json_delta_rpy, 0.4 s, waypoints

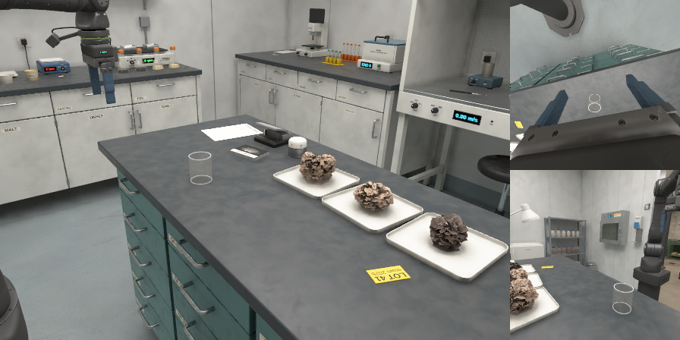R 390 267 277, 0 0 -100, 0 100 0, 110. Camera 132 -759 500, 53 75 -40, 82 -58 0

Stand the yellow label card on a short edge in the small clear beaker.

{"arm": {"position": {"x": 4.6, "y": -9.4, "z": -3.0}, "rotation": {"roll": 0.0, "pitch": 0.0, "yaw": -2.0}, "grip": 0.83}}
